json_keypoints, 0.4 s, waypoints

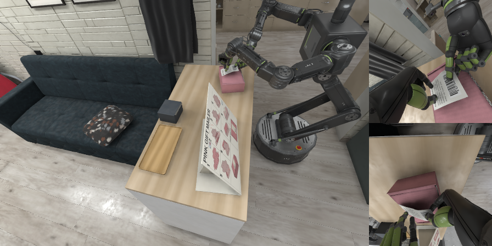R 520 74 102, 64 75 -17, -27 1 -96, 0, tips 15 43 124, 17 52 125, 6 45 63, -10 43 56, -22 42 51. L 587 97 104, 13 5 -99, -33 94 0, 8, tips 14 -30 125, 15 -63 125, 6 -43 74, -10 -40 66, -21 -39 59. Base. Camera 568 1130 761, 23 -61 -75, -97 -20 -13
{"right": {"points": [442.7, -15.9, 122.6, 522.2, 73.9, 111.9, 516.9, 74.1, 92.6], "thumb": [15.5, 42.7, 124.0], "index": [16.8, 52.2, 125.3], "middle": [6.4, 44.6, 62.7], "ring": [-10.0, 43.0, 55.9], "little": [-22.0, 41.9, 50.6]}, "left": {"points": [571.5, 91.2, 223.4, 582.1, 110.3, 104.6, 591.4, 83.9, 104.4], "thumb": [14.5, -30.2, 124.6], "index": [15.4, -63.1, 125.3], "middle": [6.4, -43.3, 74.2], "ring": [-10.0, -40.0, 65.9], "little": [-21.5, -38.7, 59.3]}, "base": [0.0, 0.0, 0.000]}

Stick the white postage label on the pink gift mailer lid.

{"right": {"points": [442.8, -15.8, 122.7, 522.4, 73.9, 111.9, 517.0, 74.1, 92.7], "thumb": [22.0, 59.0, 117.6], "index": [19.4, 36.4, 117.7], "middle": [6.4, 44.6, 62.6], "ring": [-10.2, 43.2, 55.8], "little": [-21.6, 41.9, 50.5]}, "left": {"points": [570.5, 91.0, 200.2, 580.9, 110.0, 81.4, 590.1, 83.6, 81.2], "thumb": [14.5, -30.2, 124.7], "index": [14.7, -63.2, 125.4], "middle": [6.3, -43.2, 74.2], "ring": [-10.2, -40.2, 65.7], "little": [-21.4, -38.8, 59.6]}, "base": [-0.1, -0.1, 0.000]}
